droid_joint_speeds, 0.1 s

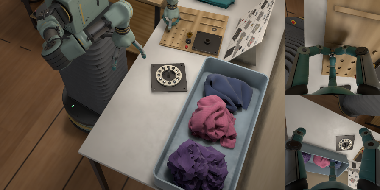R joints 116 38 -86 102 -114 132 110, 443 -181 1117, 0 0 -100, 0 100 0, 142, tips 0 -82 147, 71 41 147, -71 41 147. L joints 73 73 -89 123 -131 96 76, 368 366 805, 0 0 -100, 58 81 0, 14, tips 0 15 132, 13 -7 132, -13 -7 132. Torso joints 311. Base. Camera 1000 -848 2110, -32 45 -83, 83 55 -2

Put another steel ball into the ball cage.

[0.00, 0.00, 0.00, 0.00, 0.00, 0.00, 0.00, 0.00, 0.000, 0.000, 0.000, 0.000, 0.000, 0.000, 0.000, 0.000, 0.000, 0.06, -0.01, 0.02, 0.02, 0.02, 0.09, -0.02, 1.00, 0.000, 0.000, 0.000, 0.000, 0.000, 0.000, 0.000, 0.000, 0.000, 0.000, 0.000, 0.000, 0.00]
